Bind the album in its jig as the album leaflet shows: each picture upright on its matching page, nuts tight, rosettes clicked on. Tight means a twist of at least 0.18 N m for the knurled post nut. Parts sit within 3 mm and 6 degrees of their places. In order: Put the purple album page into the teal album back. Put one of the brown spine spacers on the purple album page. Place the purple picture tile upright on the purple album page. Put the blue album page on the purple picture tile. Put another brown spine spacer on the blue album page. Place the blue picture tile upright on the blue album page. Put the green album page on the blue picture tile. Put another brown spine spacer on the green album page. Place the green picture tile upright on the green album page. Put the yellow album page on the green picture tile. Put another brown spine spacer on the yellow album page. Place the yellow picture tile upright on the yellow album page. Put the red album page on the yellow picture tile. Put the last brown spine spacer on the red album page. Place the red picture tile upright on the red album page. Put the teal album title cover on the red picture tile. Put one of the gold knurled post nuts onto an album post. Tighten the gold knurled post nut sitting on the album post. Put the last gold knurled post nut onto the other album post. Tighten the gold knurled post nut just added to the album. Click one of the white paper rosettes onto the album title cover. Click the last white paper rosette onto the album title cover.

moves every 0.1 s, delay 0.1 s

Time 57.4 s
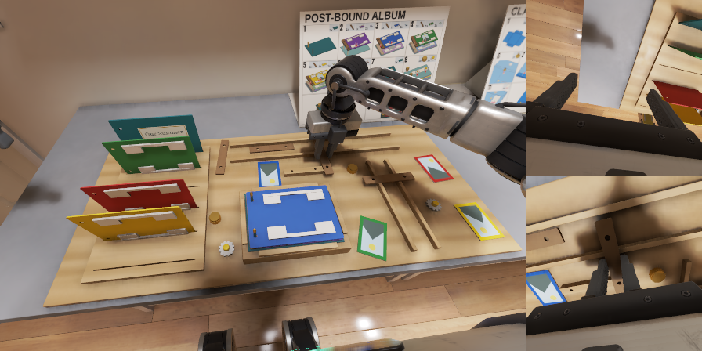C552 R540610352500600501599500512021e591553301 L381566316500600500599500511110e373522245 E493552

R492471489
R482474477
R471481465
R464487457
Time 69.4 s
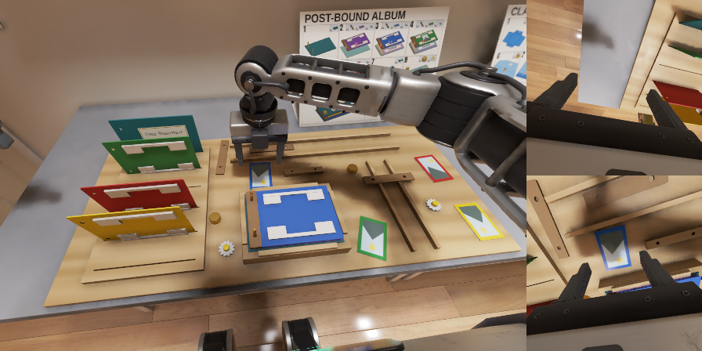C552 R499601338500600500600500505078e566546312 L381566316500600500599500511110e373522245 E493552

R501525499
R500522500
R500517500
R500511500
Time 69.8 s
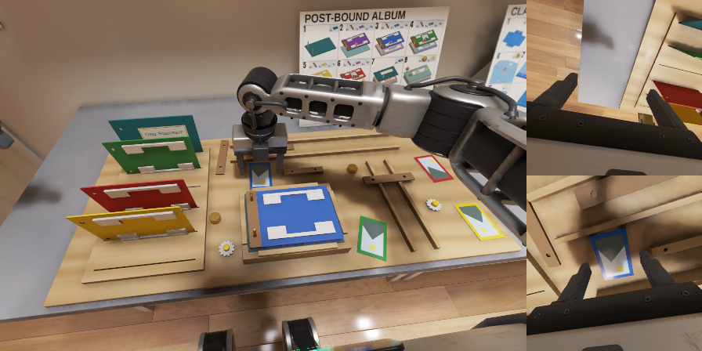C552 R499611338501600500600499505078e565550311 L381566316500600500599500511110e373522245 E493552

R500505500
hold
R500500500
R500500500500500500460
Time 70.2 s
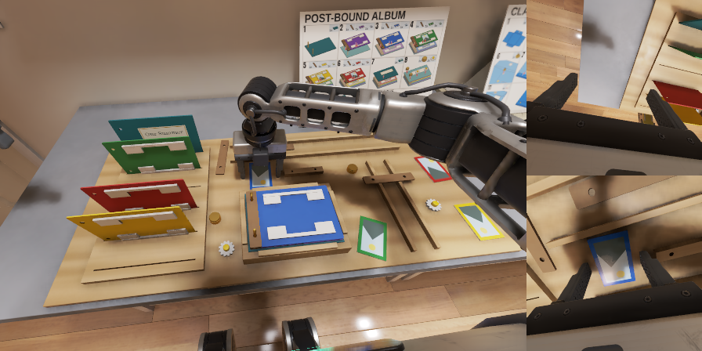C552 R499614338500600500600500505078e565551310 L381566316500600500599500511110e373522245 E493552

R500500500500500500460
R500500500500500500460
R500500500500500500490
R500500500500500500490
R500500500500500500490
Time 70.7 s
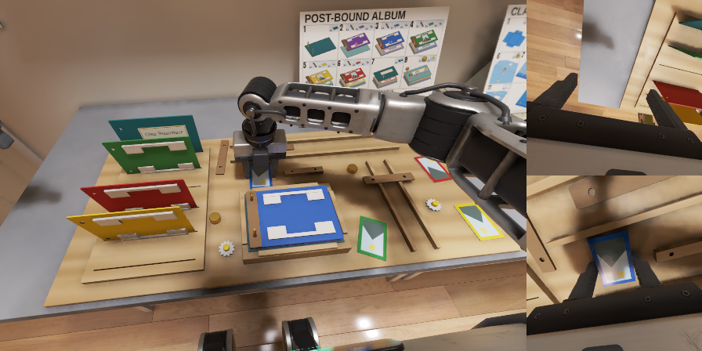C552 R499614338500600500600500505055e565551310 L381566316500600500599500511110e373522245 E493552

hold
hold
hold
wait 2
R500487500500499500500
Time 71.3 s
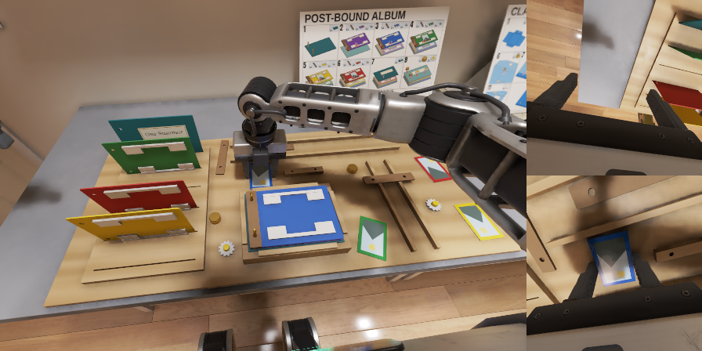C552 R499614338500600500600500505055e565551310 L381566316500600500599500511110e373522245 E493552

R501476499500497500500
R503474495500490500500
R504478492500483500500
R506478490500476500500
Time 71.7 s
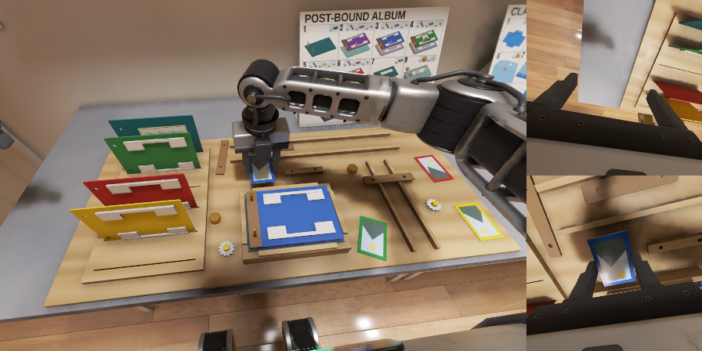C552 R500605337500600501599500516055e567548311 L381566316500600500599500511110e373522245 E493552

R507476489499471500500
R508476488499466500500
R507478488500463500500
R507482488500462499500
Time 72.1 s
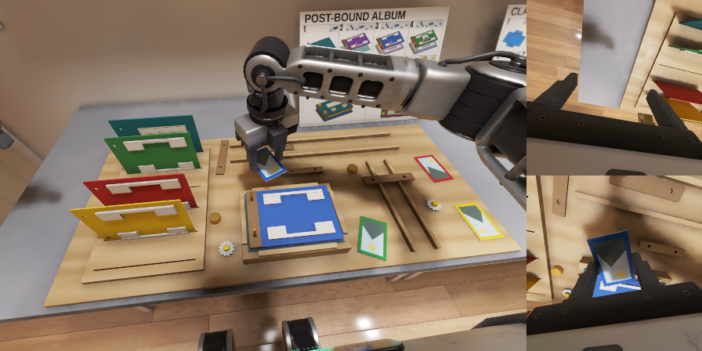C552 R503595332500600500581500558055e572542311 L381566316500600500599500511110e373522245 E493552

R508488487500462499500
R508494486499461500500
R509499485499461500500
R508500487500462500500
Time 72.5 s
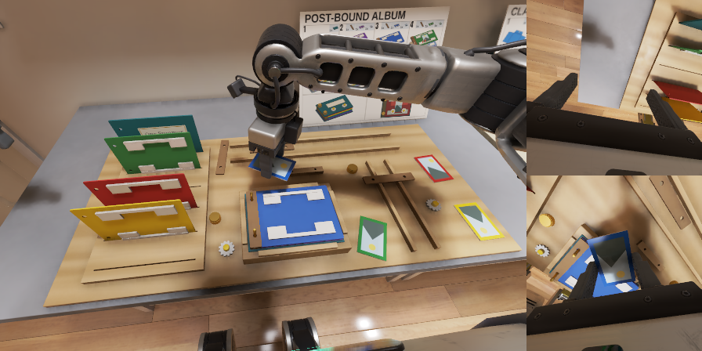C552 R506590326500600500536500593055e576539311 L381566316500600500599500511110e373522245 E493552

R507500488500462500500
R507500489500461499500
R507500488500461499500
R507500487499462500500
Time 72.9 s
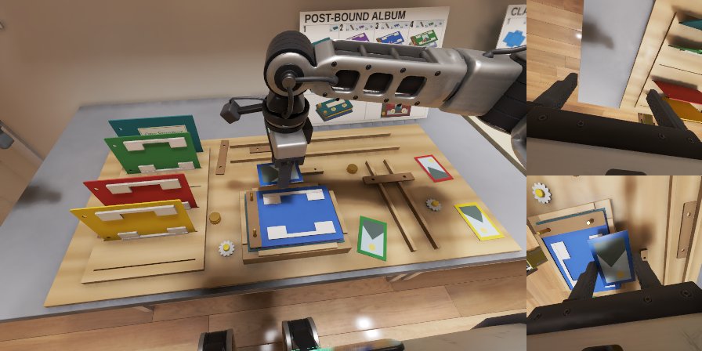C552 R509590321500600501478499598055e580538310 L381566316500600500599500511110e373522245 E493552

R508500487499462500500
R509501487500461500500
R508503486500461500500
R508505487500462499500e508497497
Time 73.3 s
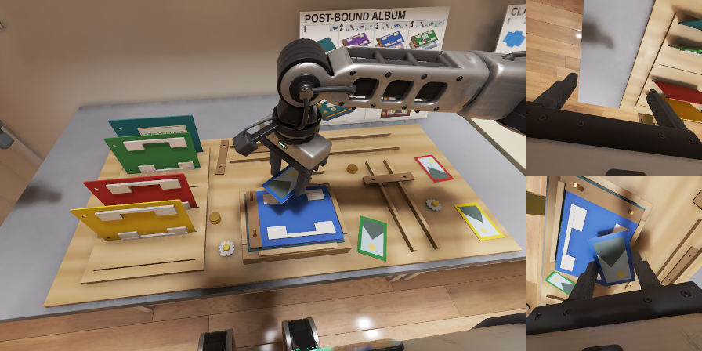C552 R513590315500600501428499569055e584538308 L381566316500600500599500511110e373522245 E493552

R507507488500462499500
R507508488499464500500
R507509488499466500500
R507509489500471500500
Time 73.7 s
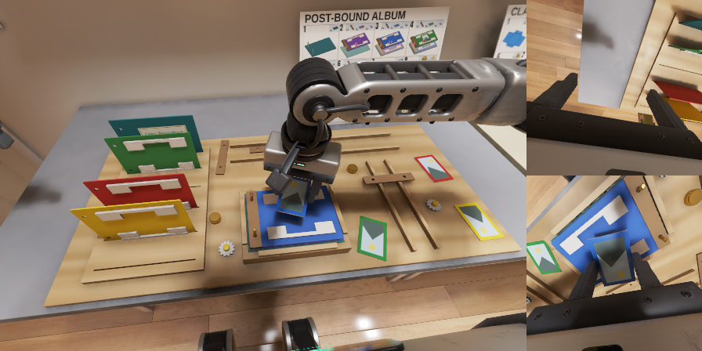C552 R516594309500600500402500521055e588537307 L381566316500600500599500511110e373522245 E493552

R506509491500477500500
R504512493500485500500
R502514496500492500500
R501510499
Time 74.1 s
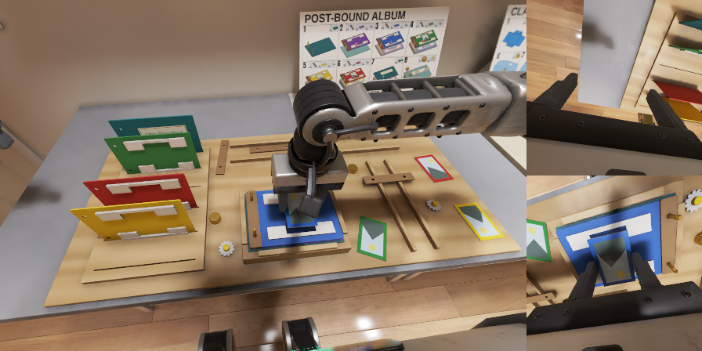C552 R518598306500600500400500491055e590539305 L381566316500600500599500511110e373522245 E493552

hold
R500500500500500500500
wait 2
R499503500
R498507500
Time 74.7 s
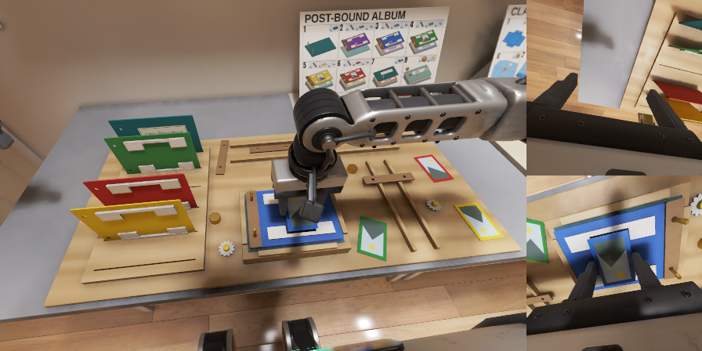C552 R518600306500600500401500489055e590540305 L381566316500600500599500511110e373522245 E493552

R499508500
R500507501
R500504501
hold
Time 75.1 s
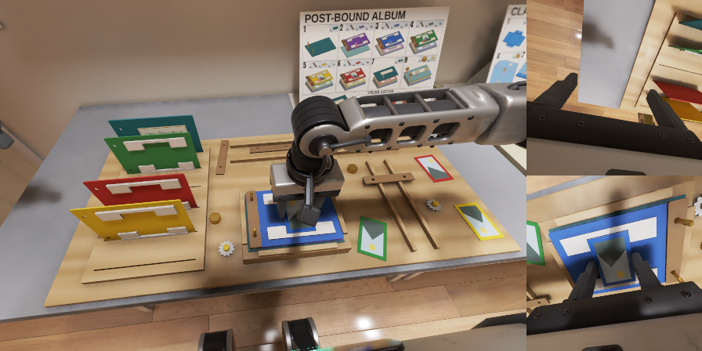C552 R518603306500600500401500489055e590542305 L381566316500600500599500511110e373522245 E493552

hold
R500500499500500500510
R500500500500500500509
R500500500
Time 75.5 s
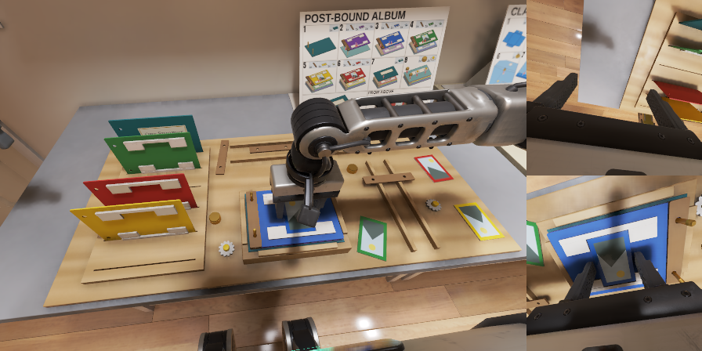C552 R518603306500600500401500489064e590542305 L381566316500600500599500511110e373522245 E493552

hold
R500495500
R500485500
R500479500
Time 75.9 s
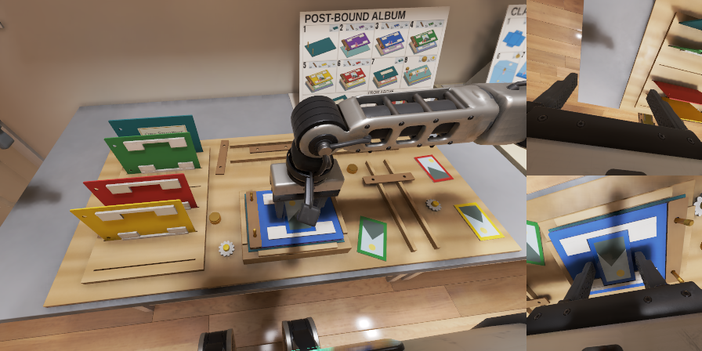C552 R518602306500600500401500489064e590542305 L381566316500600500599500511110e373522245 E493552

R500480500
R500486500
hold
R500499500
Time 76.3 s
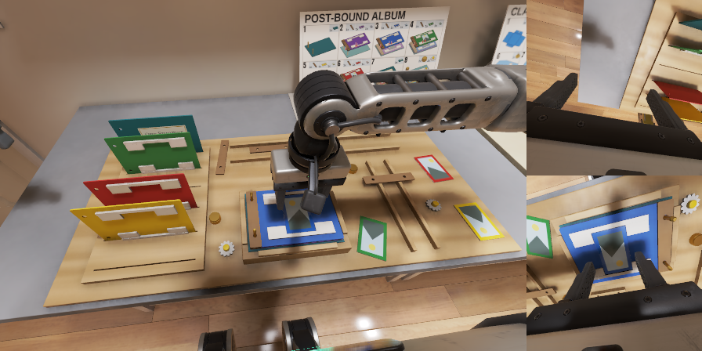C552 R518594306500600500401500489064e590538305 L381566316500600500599500511110e373522245 E493552

hold
hold
R495495503499504502468
R489488507498509505500
R482481511497513508500
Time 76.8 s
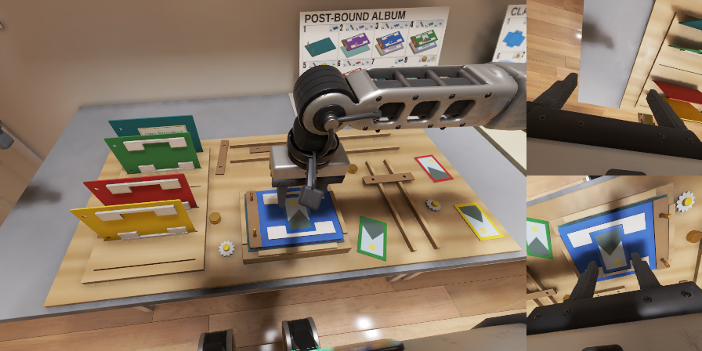C552 R516593307498600499400498494038e590538305 L381566316500600500599500511110e373522245 E493552

R477477514496518511500
R471475518494523514500
R466476522492527516500e495498503
R463483524488529517500
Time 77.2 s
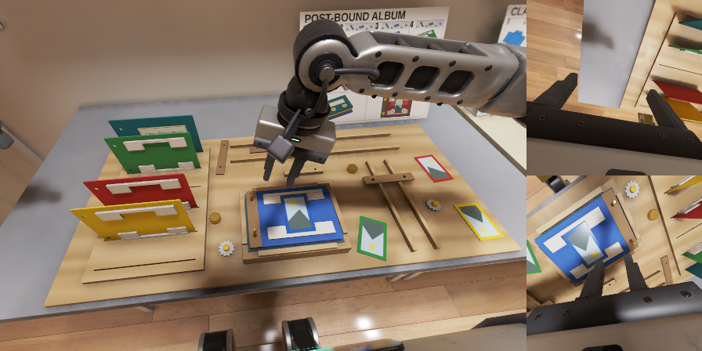C552 R505583314479598495405481524032e588536306 L381566316500600500599500511110e373522245 E493552

R461490524485529518500
R461495524484528518500
R461497525483528518500
R461500526482528517500
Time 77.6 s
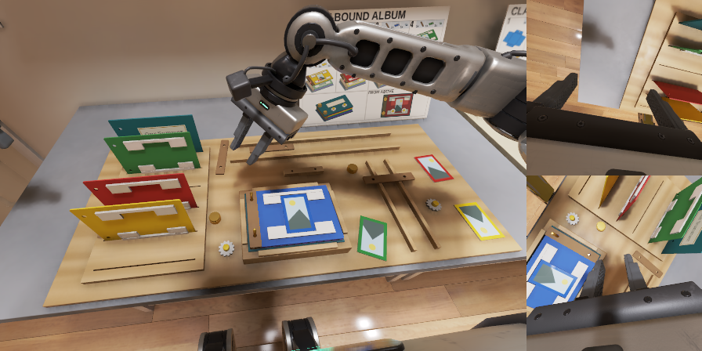C552 R489578324451587489432470566032e584540308 L381566316500600500599500511110e373522245 E493552

R462502526481527517500
R464505525480525516500
R467508522480521515500
R473509519483517513500
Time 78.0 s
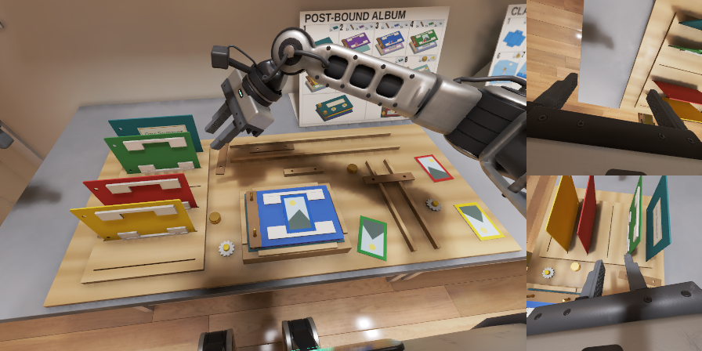C552 R473579336428569490469482594032e577549308 L381566316500600500599500511110e373522245 E493552

R479508515485513510500
R485506510489509507500
R489505506493506505500
R495503503
